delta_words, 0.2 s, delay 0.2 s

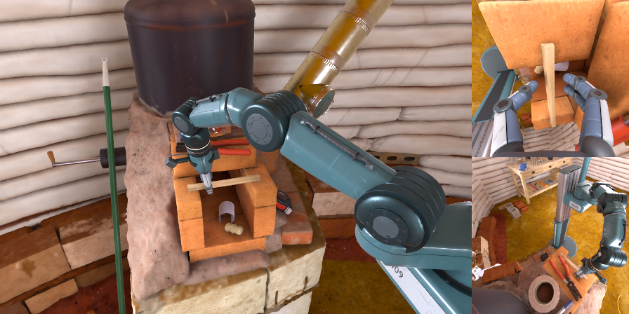R -77 540 708, 10 97 20, -23 -17 96, 36, tips 0 -25 122, 10 25 123, -10 26 123. Camera 795, 0 54 84, 100 0 0

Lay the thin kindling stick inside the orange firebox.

R right 0 tipaway 0 close 11t500505499i500494500m500493500
